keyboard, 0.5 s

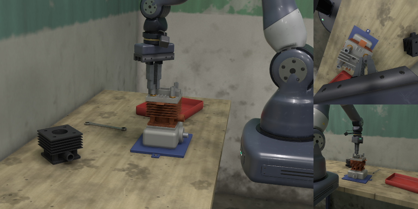R -2 285 1205, 0 100 -1, -82 0 -58, 11. Base. Camera 1238, 1 27 96, 100 -3 0

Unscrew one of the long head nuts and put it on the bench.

> r2 q28 x11
